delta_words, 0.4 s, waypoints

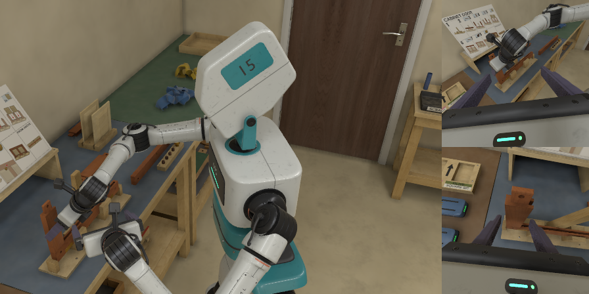R -488 1010 1020, -59 78 20, 33 0 95, 72. L -296 841 872, -40 44 80, 89 0 45, 128. Base. Camera 1194, 1 56 83, 100 -2 0

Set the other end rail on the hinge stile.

R right 41 up 65 away 11 ccw 6 tipleft 1 L right 0 B500500500
